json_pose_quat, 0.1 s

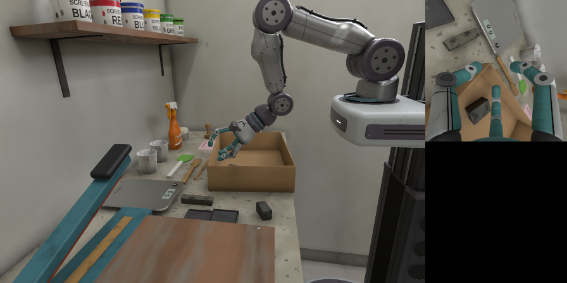R 475 74 989, 78 14 -61, 43 -83 36, 46, tips 0 -30 123, 26 15 123, -26 15 123. Camera 313 787 1270, 23 -92 -32, -97 -22 -5
{"arm": {"position": [0.475, 0.074, 0.989], "rotation": [0.066, 0.851, 0.284, 0.436], "gripper": 0.046, "thumb": [0.000, -0.030, 0.123], "index": [0.026, 0.015, 0.123], "middle": [-0.026, 0.015, 0.123]}}

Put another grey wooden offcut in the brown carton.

{"arm": {"position": [0.487, 0.128, 0.977], "rotation": [0.046, 0.832, 0.342, 0.435], "middle": [-0.026, 0.015, 0.124]}}
